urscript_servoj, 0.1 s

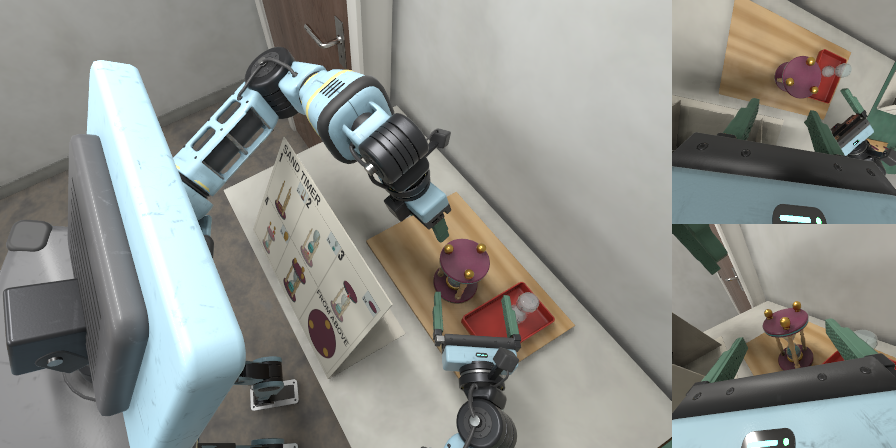R joints 82 16 -57 78 -68 38 123, 598 95 167, 17 98 -14, 99 -17 -1, 110. L joints 133 46 -86 105 -88 92 -91, 531 216 270, 30 -3 -95, 47 -87 18, 67. Torso joints 421. Base. Camera 402 -124 886, -4 50 -86, 99 -9 -10
servoj([1.4354, 0.2774, -0.9987, 1.3543, -1.1804, 0.6566, 2.1482]) # right
rq_move(1) # right
servoj([2.3159, 0.8024, -1.5003, 1.8358, -1.5394, 1.6106, -1.5822]) # left
rq_move(99) # left
set_torso([0.421])
set_base([0.000, 0.000, 0.0000])

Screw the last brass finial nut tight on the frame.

servoj([1.4643, 0.3539, -0.9855, 1.4351, -1.1683, 0.6770, 2.2089]) # right
rq_move(0) # right
servoj([2.3712, 0.8674, -1.4887, 1.9603, -1.5517, 1.5883, -1.1828]) # left
rq_move(94) # left
set_torso([0.420])
set_base([0.000, 0.000, 0.0001])
